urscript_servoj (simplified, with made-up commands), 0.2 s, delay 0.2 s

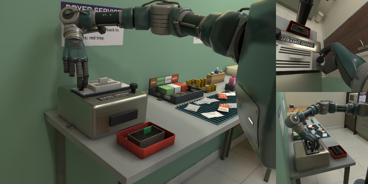R joints 101 51 -110 60 -45 100 67, 537 -324 156, -2 0 -100, -52 85 1, 37, tips 15 21 124, 24 73 125, 6 73 125, -10 40 65, -22 40 57. Torso joints 705. Base. Camera 215 378 372, 17 -94 -30, -98 -20 8
servoj([1.7629, 0.8921, -1.9149, 1.0394, -0.7839, 1.7498, 1.1695])
rq_move(157)
set_thumb([0.015, 0.021, 0.124])
set_index([0.024, 0.073, 0.125])
set_middle([0.006, 0.073, 0.125])
set_ring([-0.010, 0.040, 0.065])
set_little([-0.022, 0.040, 0.057])
set_torso([0.705])
set_base([0.000, 0.000, 0.0000])

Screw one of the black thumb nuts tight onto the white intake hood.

servoj([1.8291, 0.6840, -2.0954, 1.0106, -1.0179, 2.0131, 0.3371])
rq_move(156)
set_index([0.024, 0.072, 0.125])
set_ring([-0.010, 0.040, 0.066])
set_little([-0.022, 0.040, 0.059])
set_torso([0.704])
set_base([0.000, 0.000, -0.0005])
